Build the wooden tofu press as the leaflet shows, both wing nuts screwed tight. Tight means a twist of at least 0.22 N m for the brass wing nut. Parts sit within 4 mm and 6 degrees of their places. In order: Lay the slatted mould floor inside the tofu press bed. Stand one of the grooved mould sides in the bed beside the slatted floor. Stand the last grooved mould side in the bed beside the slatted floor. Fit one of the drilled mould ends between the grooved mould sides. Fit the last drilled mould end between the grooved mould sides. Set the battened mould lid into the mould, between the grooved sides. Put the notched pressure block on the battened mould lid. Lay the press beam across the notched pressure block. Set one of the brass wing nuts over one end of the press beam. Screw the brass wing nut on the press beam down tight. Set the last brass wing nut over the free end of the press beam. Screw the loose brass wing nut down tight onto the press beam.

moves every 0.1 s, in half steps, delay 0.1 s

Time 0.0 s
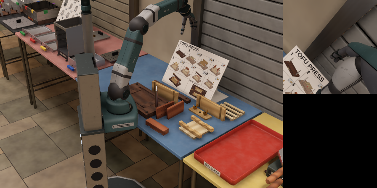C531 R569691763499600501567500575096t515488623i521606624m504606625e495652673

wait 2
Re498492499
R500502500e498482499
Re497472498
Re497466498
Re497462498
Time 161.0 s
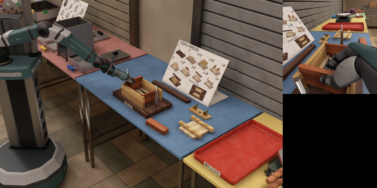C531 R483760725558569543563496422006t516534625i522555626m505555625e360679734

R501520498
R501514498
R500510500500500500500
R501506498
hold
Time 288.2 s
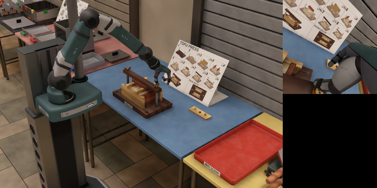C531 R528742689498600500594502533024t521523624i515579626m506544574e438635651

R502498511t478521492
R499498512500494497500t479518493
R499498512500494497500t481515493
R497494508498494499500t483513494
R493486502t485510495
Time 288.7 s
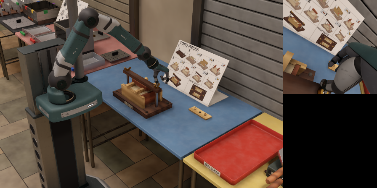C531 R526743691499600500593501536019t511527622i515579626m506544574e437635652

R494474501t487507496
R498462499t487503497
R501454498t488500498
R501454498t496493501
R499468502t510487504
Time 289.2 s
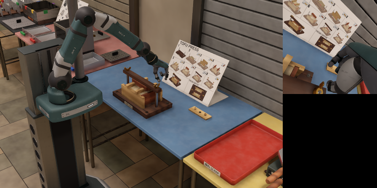C531 R525734691499600500593501537017t498529620i515579626m506544574e432632650

R498486503t513487504
Rt512491502
Rt508495501
hold
R491490496t502493500i500506499
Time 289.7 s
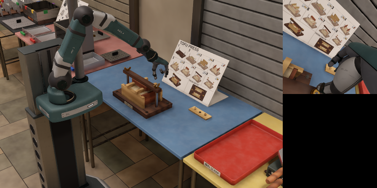C531 R525732691499600500593501538030t514516624i515579626m506544574e431631650

R478478489
R463462483
R452450477
R446444475
R443444473
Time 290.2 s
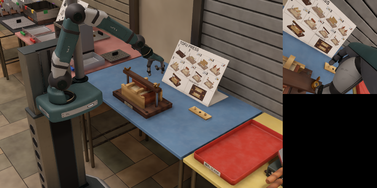C531 R517724688500600500593501537039t515510624i515585625m506544574e423627646

R449450478
R461460482
R477476491
R491490496
hold
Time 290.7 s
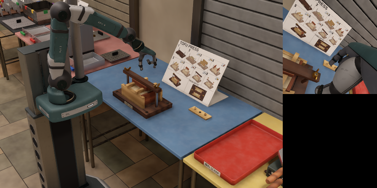C531 R507714683500600499593501537039t515510624i515585625m506544574e407624640

hold
hold
hold
hold
hold
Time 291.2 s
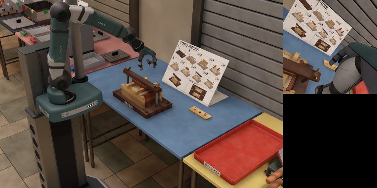C531 R507714683499600499593501537039t515510624i515585625m506544574e407624640

hold
hold
hold
hold
hold
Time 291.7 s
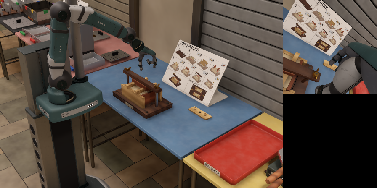C531 R507714683499600499593501537039t515510624i515585625m506544574e407624640

done
